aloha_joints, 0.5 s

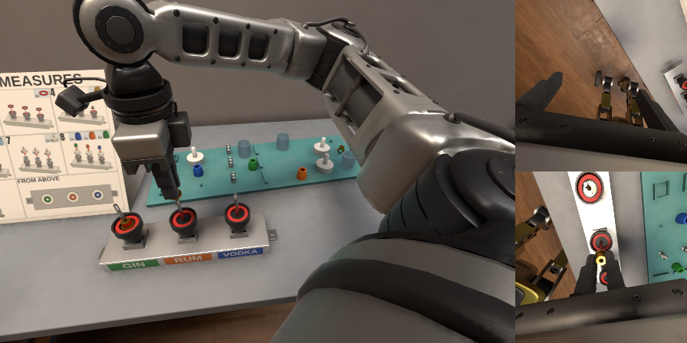R joints 97 46 -79 119 102 -102 23, 362 -154 1042, 0 0 -100, 78 -62 0, 14. L joints 141 40 -123 83 -54 98 -145, 452 251 1178, 0 0 -100, 0 -100 0, 110. Torso joints 402. Base. Head -47 41. Camera 97 -62 1283, 51 -56 -65, -74 -68 0
[2.454, 0.694, -2.138, 1.451, -0.944, 1.717, -2.531, 1.00, 1.697, 0.795, -1.372, 2.073, 1.788, -1.777, 0.407, 0.13, 0.402, 0.000, 0.000, 0.000, -0.826, 0.709]

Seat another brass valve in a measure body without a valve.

[2.454, 0.695, -2.138, 1.451, -0.944, 1.716, -2.530, 1.00, 1.681, 0.807, -1.405, 2.093, 1.759, -1.742, 0.406, 0.10, 0.402, 0.000, 0.000, 0.000, -0.826, 0.709]
